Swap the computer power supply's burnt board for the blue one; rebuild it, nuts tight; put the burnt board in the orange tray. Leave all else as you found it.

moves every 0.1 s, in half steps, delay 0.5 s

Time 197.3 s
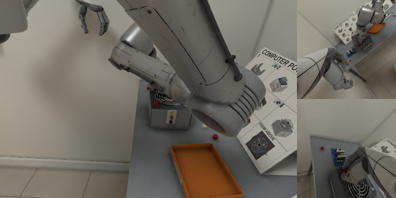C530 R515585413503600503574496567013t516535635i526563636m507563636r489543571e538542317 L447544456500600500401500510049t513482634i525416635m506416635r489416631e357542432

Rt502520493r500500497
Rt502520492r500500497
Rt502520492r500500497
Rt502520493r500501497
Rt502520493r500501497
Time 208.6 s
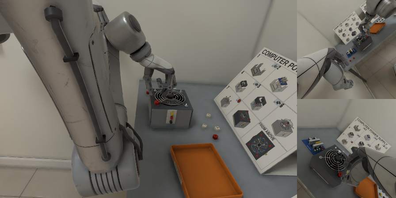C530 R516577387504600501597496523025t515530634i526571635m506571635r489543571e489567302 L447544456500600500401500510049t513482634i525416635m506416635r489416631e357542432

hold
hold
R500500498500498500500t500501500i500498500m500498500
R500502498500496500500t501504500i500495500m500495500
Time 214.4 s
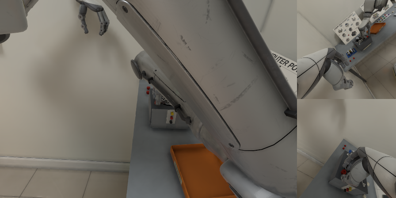C530 R516584387499600504514496599023t515531634i526570635m507570635r489544571e535544275 L447544456500600500401500510049t513482634i525416635m506416635r489416631e357542432

hold
R500498496498506498500
hold
hold
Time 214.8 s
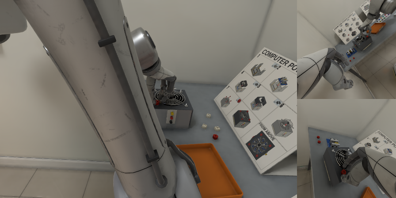C530 R517584387502600503586497551023t515531634i526570635m507570635r489544571e500565292 L447544456500600500401500510049t513482634i525416635m506416635r489416631e357542433

R500502500500496500500t500501500i500498500m500499500
R500506500500494500500t501504500i500495500m500495500
R500504498500494500500i500495500
R500500496500494500500i500495500m500495500
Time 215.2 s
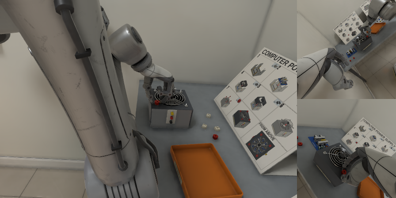C530 R516584387504600502595496532023t515531634i526570635m507570635r489544571e496566296 L447544456500600500401500510049t513482634i525416635m506416635r489416631e357542432

R500500496500492500500t500498500i500494500m500495500
R500500498500486500500t500501500i500499500m500499500
R500498498500464500500t500506499i499498499m500499499r500500499
R500498498500440500500t501508498m500499498r500500497e570474447
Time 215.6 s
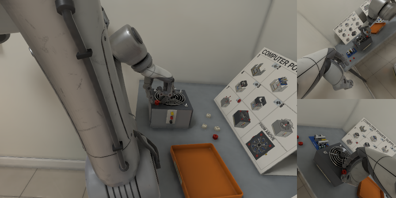C530 R516584387504600502594496534020t516532634i526568635m506569635r489544571e497566295 L447544456500600500401500510049t513482634i525416635m506416635r489416631e357542432

R502498496502416500500t500506499m500499499
R502498496502400502500t500505498i500498499m500498499r500500497e627434425
R502498496502392502500t500506498r500500497
R502498498502390502500t500507498i499497499m500498499r500500497
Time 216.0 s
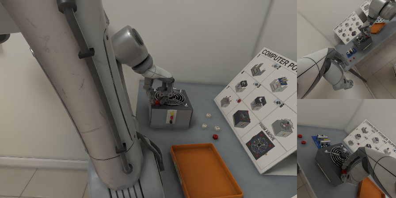C530 R516585387504600501592496540014t516533634i526563636m506563635r489544571e498565294 L447544456500600500401500510049t513482634i525416635m506416635r489416631e357542432

R502498498502390502500t500508498i499496499m500497499r500500497
R500498498500390504500t500508498i499497499r500501497
R500498498500390504500t500509498i500496499r500501497
R502496498500392504500t500509498m500496499r500501497
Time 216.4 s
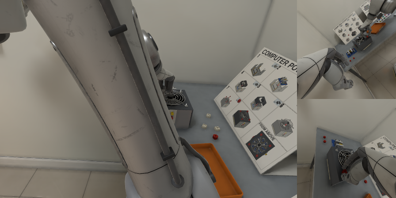C530 R516585387503600503557496582012t516536634i525563635m506563634r489544568e517557281 L447544456500600500401500510049t513482634i525416635m506416635r489416631e357542432

R504496498500396504500t500509497r500501498
R504496500498396504500t500509498e557386616
R502496500498394502500t500508498r500501499
R500496500498392504500t499507498
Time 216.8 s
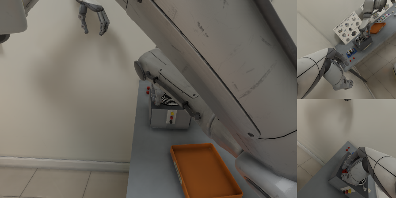C530 R516585387500600503471497596010t516536633i525562635m506563634r489545563e553525280 L448544456500600500401500510049t513482634i525416635m506416635r489416631e357542432

R498496500498390504500t499507498
R498496500498388502500t499507498
R498496500498390500500t499507498
R496496500498390500500t499508498e465498619
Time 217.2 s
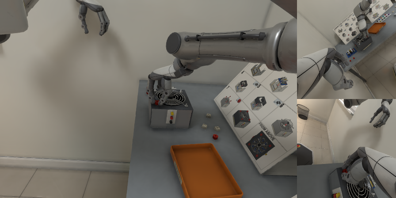C530 R516585387498600503419497558010t516537633i526563635m507563635r489546561e565505295 L448544456500600500401500510049t513482634i525416635m506416635r489416631e357542432

R496498500496390498500t499508498
R496498500498392498500t499508497
R496496498498406498500t499508497
R498498498498426498500t499508497e472490559
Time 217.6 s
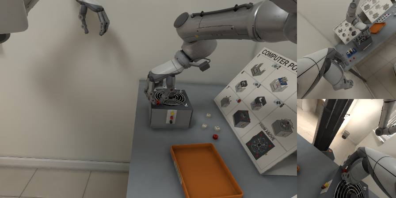C530 R516585387496600501401496484010t516537634i526562635m507563635r489546560e564502317 L448544456500600500401500510049t513482634i525416635m506416635r489416631e357542432

R498498498498458498500t499509498
R498496498498484498500t499509498
Rt499507498i499498499m500497499
Rt499508498i499497499
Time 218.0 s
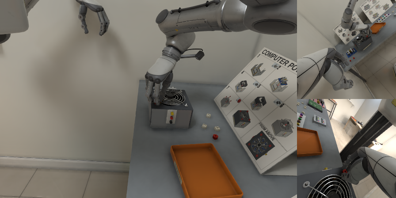C530 R516585387496600497441496419010t516537634i526562635m507563635r489546560e558501337 L447544456500600500401500510049t513482634i525416635m506416635r489416631e356542432

Rt499507498
R498496496500514500500t500503499i500499499m500499499
R498492496500532500500t500499500i501500500m500500499
R500492496502562500500i500501500m500501500
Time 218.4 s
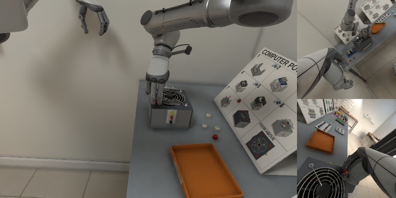C530 R516585387498600496472495404010t516536634i526562635m507562635r489546560e554500344 L447544456500600500401500510049t513482634i525416635m506416635r489416631e356542432

R500496496502588500500t500499500
R502500496500602500500t500499500i500502500m500502501e533506423
R502500496500606502500t500497500i500503500m500503500
R502498496502608502500t499496500i500505500m500505500r500500501
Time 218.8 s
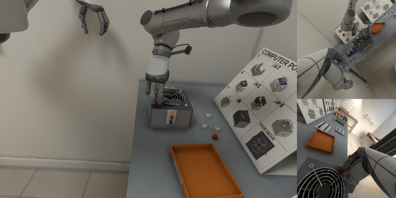C530 R516584387499600495468495405011t516536634i526562635m507563635r489546560e554500344 L447544456500600500401500510049t513482634i525416635m506416635r489416631e356542432

R502498496502608502500t500497500i500505500m500505500r500498505e528502393
R502498496502608500500i500504500r500499506
R502500496502608500500r500499506
R500500496504606500500m500501500r500499506
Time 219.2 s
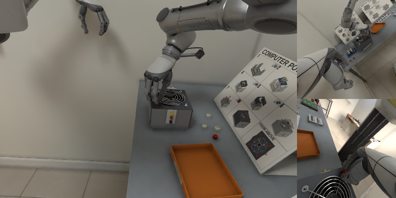C530 R516584387497600497423496437013t516534634i526563635m507564635r489546560e560501332 L447544456500600500401500510049t513482634i525416635m506416635r489416631e356542432

R498500496504600500500
R494498498504598500500r500499503
R492498498506598500500e442612394
R494498498506602500500r500500501
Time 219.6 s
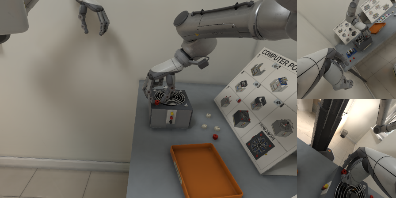C530 R516584387497600499400497509022t515531634i526568635m507569635r489545564e566501312 L447544456500600500401500510049t513482634i525416635m506416635r489416631e356542432

R498498496504606498500
R498498498504610498500
R500500500502610496500
R500500500502610496500
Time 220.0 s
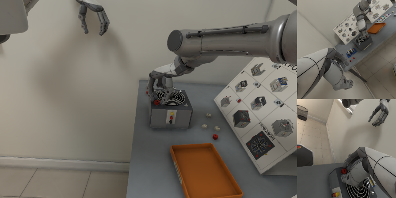C530 R517584387498600501432498573023t515531634i526569635m507570635r489544570e565506292 L448544456500600500401500510049t513482634i525416635m506416635r489416631e357542432

R498500500500610496500
R496500498500608496500e365590573
R496500498498608496500
R496498498498582496500
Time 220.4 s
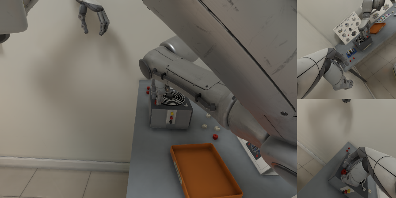C530 R516584387498600503499497600023t515531634i526569635m507570635r489544571e545535276 L447544456500600500401500510049t513482634i525416635m506416635r489416631e356542432

R496498500498540496500
hold
hold
Rt500499500i500502500
